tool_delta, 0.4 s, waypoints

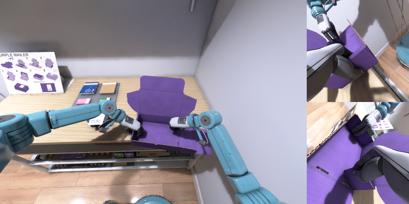R 115 548 326, 0 97 25, -95 -8 30, 0, tips 17 40 123, 21 52 125, 5 49 124. L -103 569 306, 0 100 0, -100 0 9, 4, tips 16 -40 123, 21 -58 125, 4 -60 124. Base. Head 0 46. Camera 1397, 0 72 70, 100 0 0

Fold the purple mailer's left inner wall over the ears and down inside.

R502502504501500500500t502530485i499478489m500492495 L499502500500500500496t502474487i499518492m501509496 B532595448
